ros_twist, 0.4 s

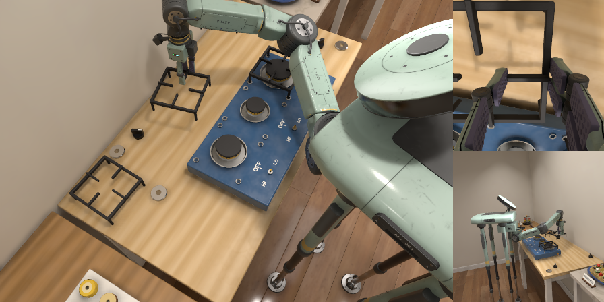R 740 117 146, 0 0 -100, 55 -84 0, 49. Base. Camera 59 518 983, 38 -32 -87, -65 -76 0

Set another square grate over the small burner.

twist: {linear: {x: -0.161, y: -0.087, z: 0.167}, angular: {x: 0.00, y: -0.01, z: 1.24}}
gripper: {position: 0.039}
cmd_vel: {linear: {x: 0.000, y: 0.000}, angular: {z: 0.000}}
